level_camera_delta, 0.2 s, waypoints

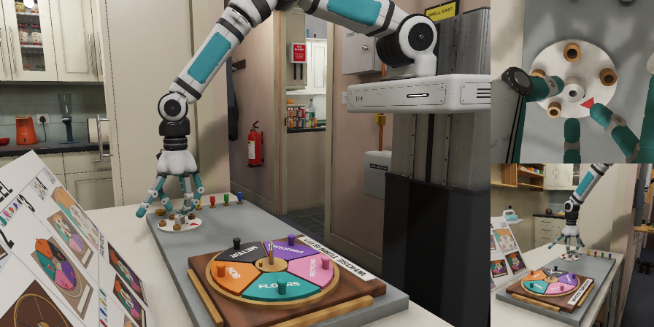R -177 244 826, 0 100 0, 96 0 -30, 39, tips 0 -27 147, 110 -36 132, 16 22 146, -17 23 147, -113 -37 129. Base. Camera 319, 0 16 99, 100 3 0

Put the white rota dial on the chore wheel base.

R500514501500500500492t500505500i502499498m497496500r503496500l500500499 B500500500
